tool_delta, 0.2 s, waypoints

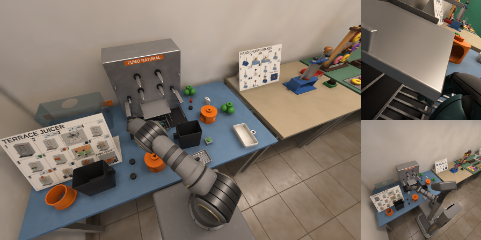R -161 747 564, -7 92 39, 94 -7 33, 67, tips 13 0 104, 18 77 106, 4 83 105. Base. Camera 784, 0 77 64, 100 0 0

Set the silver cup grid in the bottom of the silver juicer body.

R497501484500500500513t500494500i500506500m500508500 B500500500
